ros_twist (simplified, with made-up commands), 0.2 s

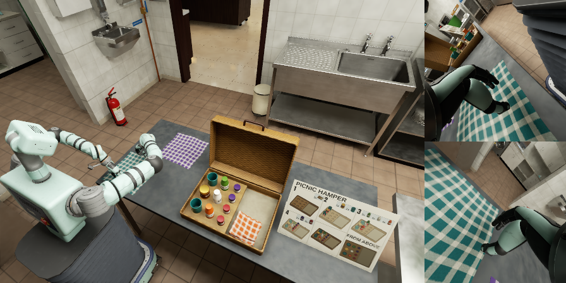R 545 18 852, -1 0 -100, 12 99 0, 44, tips 12 11 104, 18 67 105, 3 68 105. L 335 30 853, -1 1 -100, -7 100 1, 44, tips 13 -11 104, 18 -67 106, 3 -67 105. Base. Camera -119 -902 1944, 62 35 -70, 45 -89 -5

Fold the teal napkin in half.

right_twist: {linear: {x: 0.004, y: 0.012, z: -0.058}, angular: {x: -0.01, y: 0.01, z: 0.07}}
right_gripper: {position: 0.044}
right_thumb: {thumb_x: 0.000, thumb_y: 0.000, thumb_z: 0.000}
right_index: {index_x: 0.000, index_y: 0.000, index_z: 0.000}
right_middle: {middle_x: 0.000, middle_y: 0.000, middle_z: 0.000}
left_twist: {linear: {x: -0.006, y: -0.010, z: -0.060}, angular: {x: 0.00, y: -0.02, z: -0.06}}
left_gripper: {position: 0.044}
left_thumb: {thumb_x: 0.000, thumb_y: 0.000, thumb_z: 0.000}
left_index: {index_x: 0.000, index_y: 0.000, index_z: 0.000}
left_middle: {middle_x: 0.000, middle_y: 0.000, middle_z: 0.000}
cmd_vel: {linear: {x: 0.000, y: 0.000}, angular: {z: 0.00}}
